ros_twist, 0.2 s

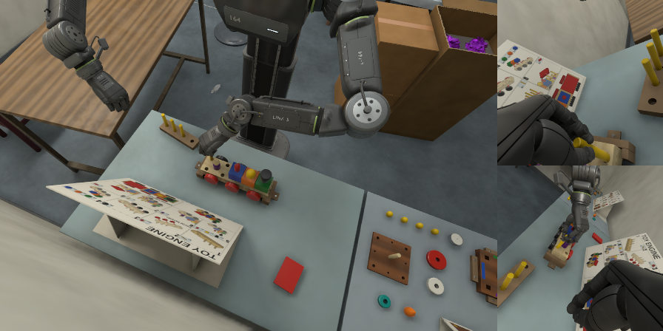R 452 -270 207, 0 0 -100, 26 97 0, 0, tips 8 39 102, 18 40 105, 6 37 57, -8 34 51, -18 33 46. L 431 -14 108, 3 -2 -100, -71 71 -4, 3, tips 13 -30 104, 20 -44 105, 5 -48 105, -9 -36 47, -18 -35 43. Base. Camera 780 215 801, -44 -12 -89, -38 92 6

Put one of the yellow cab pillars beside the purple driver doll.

right_twist: {linear: {x: 0.000, y: 0.000, z: 0.000}, angular: {x: 0.00, y: 0.00, z: 0.00}}
right_gripper: {position: 0.000}
right_thumb: {thumb_x: 0.000, thumb_y: 0.000, thumb_z: 0.000}
right_index: {index_x: 0.000, index_y: 0.000, index_z: 0.000}
right_middle: {middle_x: 0.000, middle_y: 0.000, middle_z: 0.000}
right_ring: {ring_x: 0.000, ring_y: 0.000, ring_z: 0.000}
right_little: {little_x: 0.000, little_y: 0.000, little_z: 0.000}
left_twist: {linear: {x: 0.000, y: 0.000, z: 0.000}, angular: {x: 0.00, y: 0.00, z: 0.00}}
left_gripper: {position: 0.000}
left_thumb: {thumb_x: -0.001, thumb_y: 0.016, thumb_z: 0.005}
left_index: {index_x: 0.001, index_y: -0.006, index_z: 0.006}
left_middle: {middle_x: 0.001, middle_y: -0.015, middle_z: 0.010}
left_ring: {ring_x: 0.000, ring_y: 0.000, ring_z: 0.000}
left_little: {little_x: 0.000, little_y: 0.000, little_z: 0.000}
cmd_vel: {linear: {x: 0.000, y: 0.000}, angular: {z: 0.00}}
